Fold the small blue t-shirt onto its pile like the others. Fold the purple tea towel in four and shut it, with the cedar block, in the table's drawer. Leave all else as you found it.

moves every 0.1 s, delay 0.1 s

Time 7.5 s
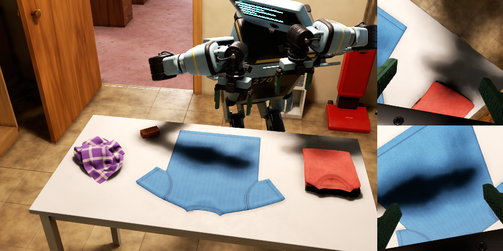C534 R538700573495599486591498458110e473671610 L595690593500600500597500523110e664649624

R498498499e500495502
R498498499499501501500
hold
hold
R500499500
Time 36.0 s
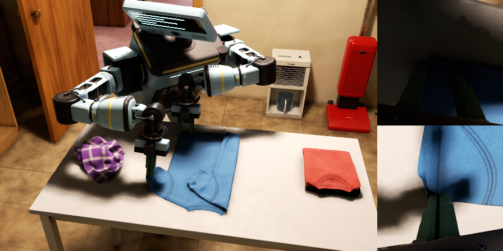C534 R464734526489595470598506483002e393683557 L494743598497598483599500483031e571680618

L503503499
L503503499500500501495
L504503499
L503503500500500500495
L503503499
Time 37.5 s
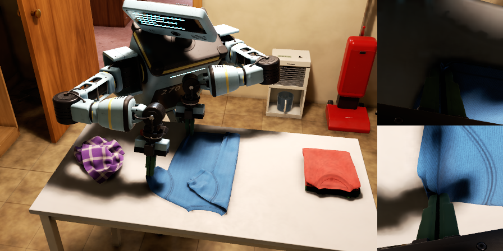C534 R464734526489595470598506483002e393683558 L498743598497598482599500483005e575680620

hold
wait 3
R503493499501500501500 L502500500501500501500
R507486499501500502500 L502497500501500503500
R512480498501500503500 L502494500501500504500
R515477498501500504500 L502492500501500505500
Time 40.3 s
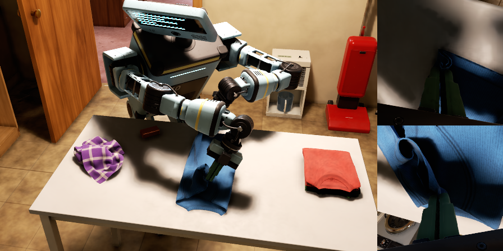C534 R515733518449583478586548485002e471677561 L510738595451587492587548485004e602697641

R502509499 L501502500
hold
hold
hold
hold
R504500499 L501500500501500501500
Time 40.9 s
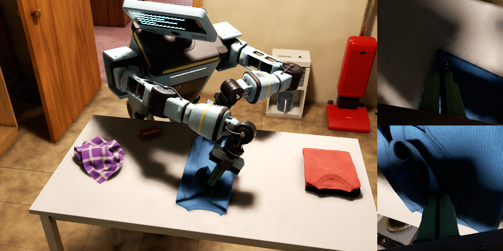C534 R516737517448583478585550485002e475681563 L511739595449585492585550485004e603699642

R507500497 L502500501501500503500
R509501497 L503500501501499504500
R509500497 L503500501500499503500
R509500496500499500500 L503500501500500503500
R507500497 L503499501501500503500
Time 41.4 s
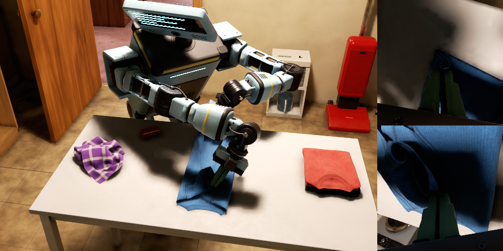C534 R519737516448583478585550485002e481684567 L512739596445583492583554486004e605701645

R504500498
hold
hold
hold
R501500500500500500510 L500500500500500500508
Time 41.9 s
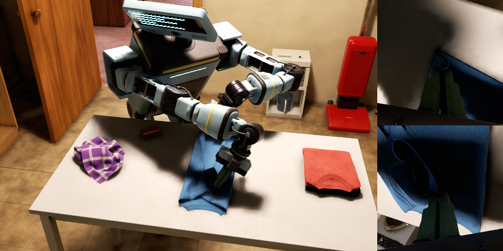C534 R521737515448583478586550485002e486686570 L513739596443582493582556486004e605702646

R501499500500500498500 L500499500499500497500
R500498501499500494519 L501498500498500493522
R499496501498501491500 L501497500498501489500
R498496502498501489513 L501497500497501486507
R500499503498500488500e466483482 L501499501497500485500
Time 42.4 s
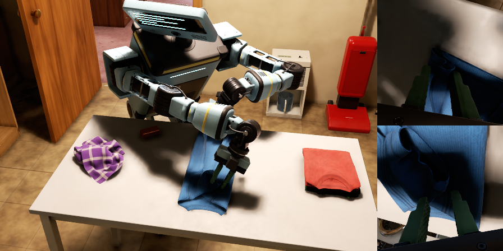C534 R521736515454586477589543484030e478682565 L513738596451587491587548485026e604698643

R499500503498500488507 L501501501497500486505e489478486
R499501504498500488500 L501502501497500486500
R499501504498500488504 L501502500498500486500
R498502504498500490500 L500503501498500488500
R499502503499501493500 L500502501498500492500
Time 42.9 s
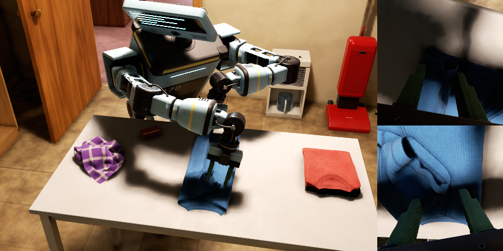C534 R521736517475593473596521483050e461675556 L514738596476596486596522483038e597687635

R500501502500501496500 L500501501499500496500
R501501501500500499500 L500500500500500499503
R500500500
hold
hold
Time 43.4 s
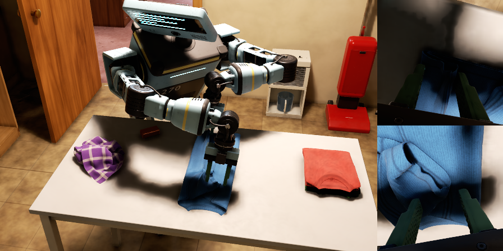C534 R521737518481594472597514483050e457675555 L514739596483597485597514482041e595685633

hold
R503502502500500497500 L504501499500500497500
R506503504499500495500 L508502499500500494500
R509503505498500493500 L511503498499500493500
R512502505499500492500 L512502498499500493500
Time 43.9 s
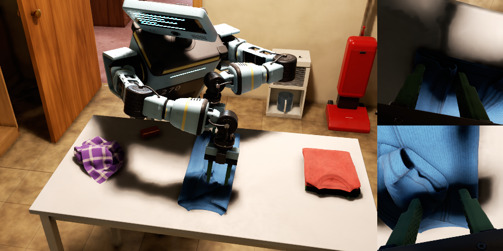C534 R522738519486595471598509483050e455675554 L516740596489598485598509482041e594684632

R513502504499500494500 L512501498499500495500
R514501503499500497500 L511500498
R515501502500500498500 L511500499500500499500
R516501501 L510500499
R516501501500500498500 L509501498500500499500
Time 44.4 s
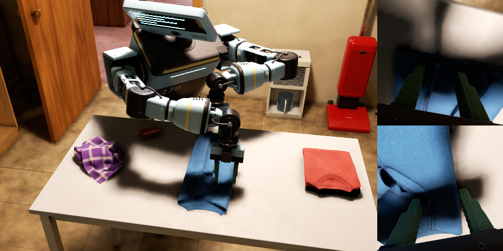C534 R530738521494595470598501482050e457676554 L522740595495598484598502482041e596682634

R516500501 L510500498
R514500500499500498500 L510500498500499499500
R513500501 L509500499500500499500
R511500500499500498500 L507500499500500499497
R510500501 L507500498500500499496
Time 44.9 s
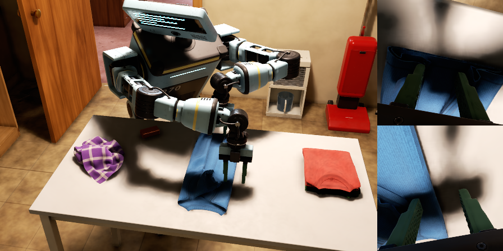C534 R538738522496595469598498482050e464678557 L527740594496599484598501482041e598682636

R507499501500500499500 L507499498
R506497501 L507497499500500499503
R506494501500500499500 L506494499
R505490502 L506492499
R504487502500500499500 L506490499
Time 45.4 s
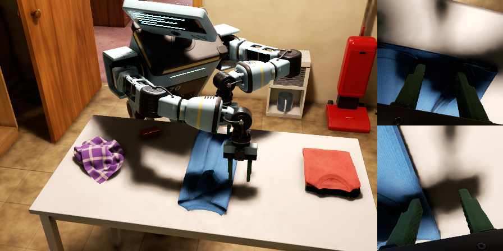C534 R541737522498595469598496482050e467678559 L531738594498599484598499482040e600681638

R504485501e502490503 L506488499e502491504
R503484501 L505487499e502490504
R502484501 L504486499e503492504
R501486501500500499500 L503488499e503493504
R500490501 L503492500
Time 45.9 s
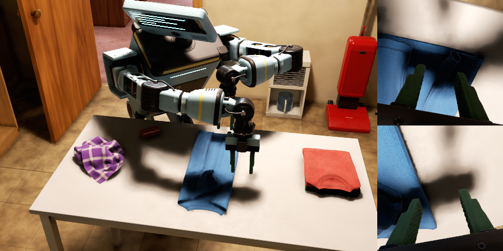C534 R543728523499595469598495482050e469674560 L533732593498599483598500482040e601677641

R500493500
L500500500
hold
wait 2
B501503496
B502507490
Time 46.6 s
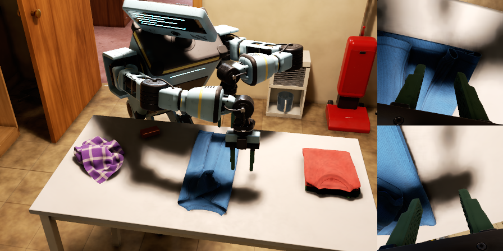C534 R543726523500595469598495482050e468673560 L534730593498599484598499483040e602676641

L501500500 B504511483
B505515476
B507520469
B508524463
B509526458
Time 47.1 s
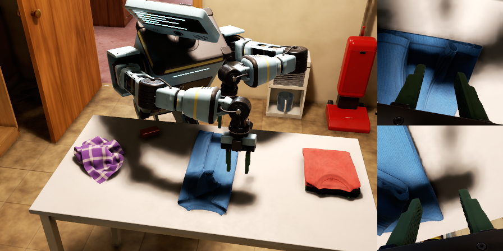C534 R538726520498595469597494475050e466673562 L534730590497599484597499475040e605676633

B510529454
B511532450
B512534447
B513536443
B514536442
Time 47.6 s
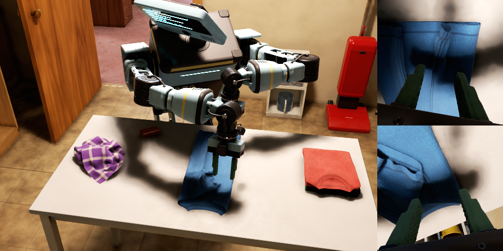C534 R525726513492595470591494458050e462673568 L534730583494599485591499458040e612676613

B514536442
B513536443
B513536443
B513535445
B512533449
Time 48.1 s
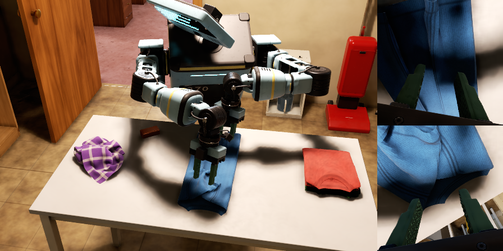C534 R508726509486595473579494439050e459673576 L532730575490599486579499439040e614676586

B510530453
B509527457
B508523462
B507520467
B506517474
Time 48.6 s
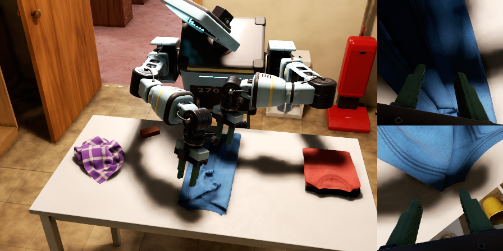C534 R495726508481595475567494426050e457673582 L530730569488599488568499426040e613676566

B504513481
B503508488
B501503494
hold
hold
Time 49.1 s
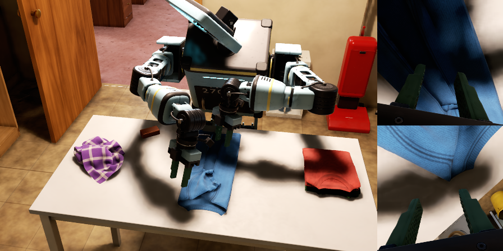C534 R489726507479595477562495422050e457673585 L528730566487599489563499422040e611676558

hold
hold
hold
hold
R499499505500495500500 L504499502500502500500
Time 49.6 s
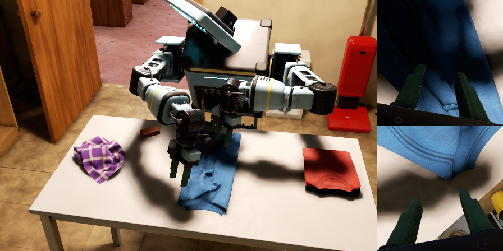C534 R489726508479595477562495422050e457673585 L528730566487599489563499422040e611676558

R499498509501490499500 L509498504501503500500
R499497513502486498500 L513497506501505500500
R499497516502484498497 L515497507501506500500
R499497518502482498500 L516497507501507501500
R499497519502482498500 L516497507501507501500
